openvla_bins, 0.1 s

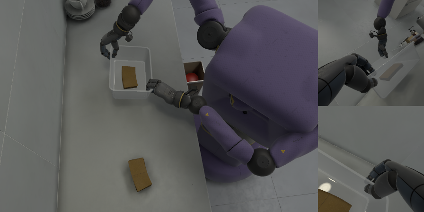R -205 -217 1100, 0 66 75, -100 1 -2, 0, tips 17 31 105, 26 45 106, 7 45 106. L -29 -65 1038, -65 5 76, 64 57 52, 6, tips 18 -32 105, 26 -53 106, 7 -53 106. Camera 1033, 0 -44 -90

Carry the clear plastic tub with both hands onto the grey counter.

136 116 137 128 131 133 0 128 128 128 128 128 128 128 128 128 133 120 135 128 129 133 0 128 128 128 128 128 128 128 128 128
